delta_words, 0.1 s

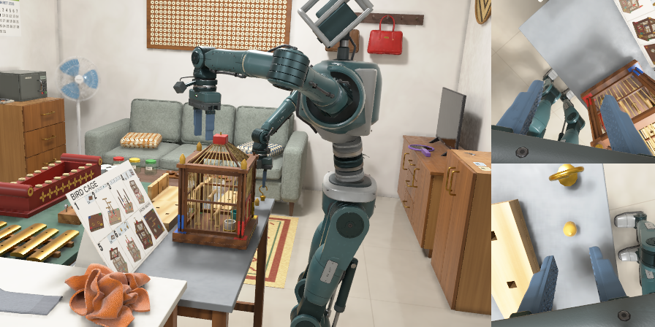R 81 590 2032, 0 100 0, 98 0 -18, 36. L -107 257 1369, 0 100 0, -50 0 87, 64. Base. Camera 689, 1 24 97, 100 -5 0

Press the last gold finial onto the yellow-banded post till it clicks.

R near 1 tipaway 0 L right 0 B500500500
